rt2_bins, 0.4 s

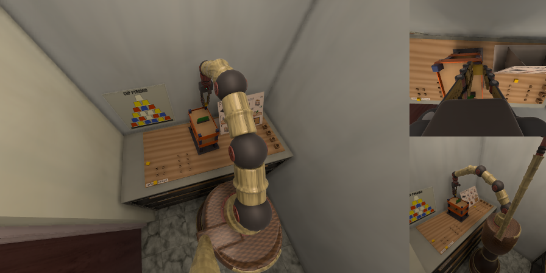R 793 -38 301, 0 1 -100, 8 -100 -1, 25. Base. Camera 49 173 1054, 51 -14 -85, -26 -96 0

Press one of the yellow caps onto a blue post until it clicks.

0 126 127 119 128 118 128 255 128 128 128
